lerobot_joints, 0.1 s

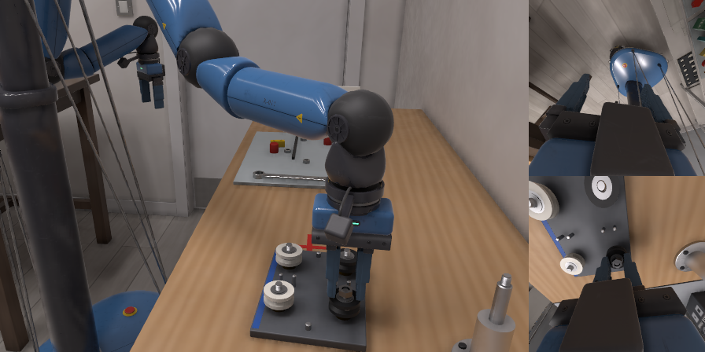R joints 87 38 52 0 -90 -132, 111 -787 60, 0 0 -100, 70 -71 0, 26. L joints 10 -24 134 0 -111 -10, 276 250 87, 0 0 -100, 0 -100 0, 94. Torso joints 777. Base. Camera -268 -1132 427, 54 75 -38, 81 -58 0
{"right_j1.pos": 86.9, "right_j2.pos": 38.5, "right_j3.pos": 51.7, "right_j4.pos": 0.0, "right_j5.pos": -90.2, "right_j6.pos": -131.5, "right_grip.pos": 28, "left_j1.pos": 9.9, "left_j2.pos": -23.6, "left_j3.pos": 134.1, "left_j4.pos": 0.0, "left_j5.pos": -110.6, "left_j6.pos": -9.9, "left_grip.pos": 100, "t1.pos": 776.6, "forward.pos": 0.0, "left.pos": 0.0, "turn_left.pos": 0.0}

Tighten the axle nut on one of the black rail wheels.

{"right_j1.pos": 86.9, "right_j2.pos": 38.4, "right_j3.pos": 51.9, "right_j4.pos": 0.0, "right_j5.pos": -90.3, "right_j6.pos": -132.8, "right_grip.pos": 2, "left_j1.pos": 9.9, "left_j2.pos": -23.6, "left_j3.pos": 134.1, "left_j4.pos": 0.0, "left_j5.pos": -110.6, "left_j6.pos": -9.9, "left_grip.pos": 100, "t1.pos": 776.6, "forward.pos": -0.1, "left.pos": -0.1, "turn_left.pos": 0.0}
